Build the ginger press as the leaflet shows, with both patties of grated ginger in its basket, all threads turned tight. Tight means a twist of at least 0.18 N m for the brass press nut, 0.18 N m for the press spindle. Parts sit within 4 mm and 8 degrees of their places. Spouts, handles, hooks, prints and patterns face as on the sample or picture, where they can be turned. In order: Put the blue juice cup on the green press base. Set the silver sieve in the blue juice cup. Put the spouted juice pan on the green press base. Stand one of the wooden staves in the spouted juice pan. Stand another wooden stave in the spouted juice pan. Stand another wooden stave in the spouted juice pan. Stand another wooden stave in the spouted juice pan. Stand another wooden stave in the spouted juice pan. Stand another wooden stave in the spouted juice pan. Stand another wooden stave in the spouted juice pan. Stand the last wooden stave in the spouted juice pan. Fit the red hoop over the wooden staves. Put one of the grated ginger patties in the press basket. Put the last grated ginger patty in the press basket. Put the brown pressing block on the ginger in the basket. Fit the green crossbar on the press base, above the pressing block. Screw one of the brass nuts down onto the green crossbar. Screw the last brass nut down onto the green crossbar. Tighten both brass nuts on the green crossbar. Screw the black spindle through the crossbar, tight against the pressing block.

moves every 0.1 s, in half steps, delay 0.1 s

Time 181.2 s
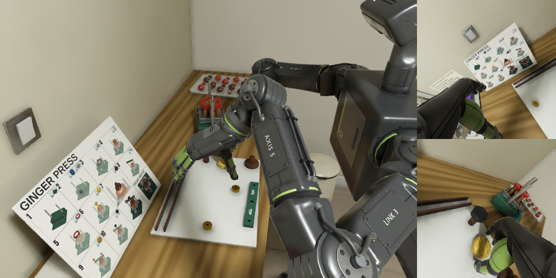C532 R514674487499600499464500593038t515510624i515583625m506543574r490540566l478539559e554605530 L501606383499600500600501491096t515512623i521394624m504394625r487393622l472396602e545591314

R503508501t500503500i500495500
Rt500501500i500499500
Rt501503500i501496500
Rt500504500i500495500
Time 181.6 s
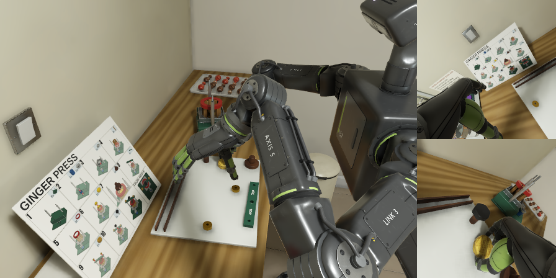C532 R514675488499600499465500594034t515513624i515580625m506543574r490540566l478539559e554606530 L501606383499600500600501491096t515512623i521394624m504394625r487393622l472396602e545591314

Rt500504500
Rt500501500i500499500
Rt501506500i501495500m500500499r500500499l501500499
Rt501507499i501494499m500500497r500500497l501501497
